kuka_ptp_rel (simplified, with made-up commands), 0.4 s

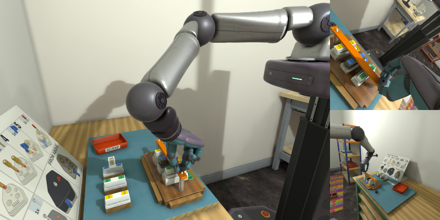R joints 8 91 63 68 -66 99 -159, 490 147 877, 0 0 -100, -82 -57 0, 18, tips 15 31 124, 24 64 125, 6 63 125, -10 43 56, -22 42 51. Torso joints 827. Camera 566 554 1180, -8 -94 -33, -100 8 -1

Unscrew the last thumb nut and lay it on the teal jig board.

PTP_REL {A1 5.99, A2 0.10, A3 2.08, A4 -0.51, A5 8.27, A6 -3.32, A7 15.42}
GRIP(2.8)
